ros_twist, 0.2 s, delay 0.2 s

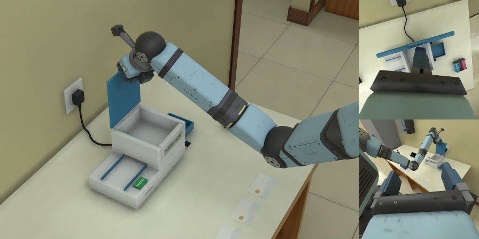R 428 -61 536, 0 100 -7, 100 1 4, 94. L 653 660 287, 54 19 -82, 34 -94 0, 0. Camera -639 880 1217, 74 -20 -64, -26 -97 1

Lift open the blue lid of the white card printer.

right_twist: {linear: {x: 0.000, y: 0.000, z: 0.000}, angular: {x: 0.00, y: 0.00, z: 0.00}}
right_gripper: {position: 0.094}
left_twist: {linear: {x: 0.000, y: 0.000, z: 0.000}, angular: {x: 0.00, y: 0.00, z: 0.00}}
left_gripper: {position: 0.000}
